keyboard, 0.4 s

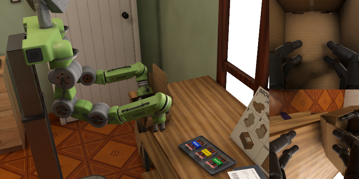R 27 968 1466, -12 80 59, -17 -60 78, 75, tips 19 -45 147, 18 46 147, -18 49 147, -18 -44 147. L -2 1035 1690, 16 85 -51, -96 1 -29, 49, tips 19 33 146, 18 -32 146, -18 -35 147, -18 30 146. Base. Camera 1842, -4 46 89, 100 8 0

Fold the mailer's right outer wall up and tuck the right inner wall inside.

R> d4 r19 w63 k8 q3 l2 x8 thumb 0 4 0 index 0 -9 1 middle 0 -8 0 ring 0 4 0 L> ring 0 1 1
